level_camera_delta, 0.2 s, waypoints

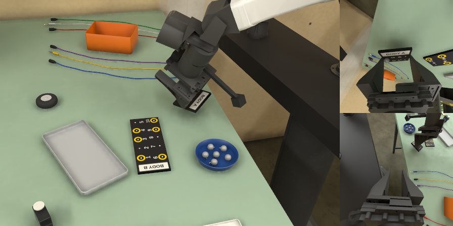R 205 371 982, -2 69 -73, -100 -5 -2, 30. L 70 513 750, -24 84 49, -59 28 -76, 69. Camera 563, 2 60 80, 100 -3 0

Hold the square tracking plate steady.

R474502486509473528500 L504507496503465476495
